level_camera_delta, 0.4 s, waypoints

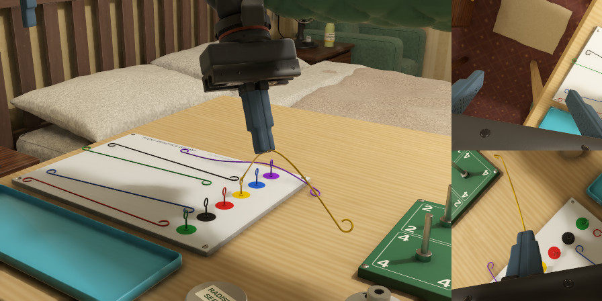R 45 229 633, 17 87 -46, -94 0 -35, 0. L -359 116 910, 0 100 0, 91 0 -42, 110. Camera 329, 0 35 94, 100 0 0

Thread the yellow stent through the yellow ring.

R481502485501505500500 L500499500500500500500
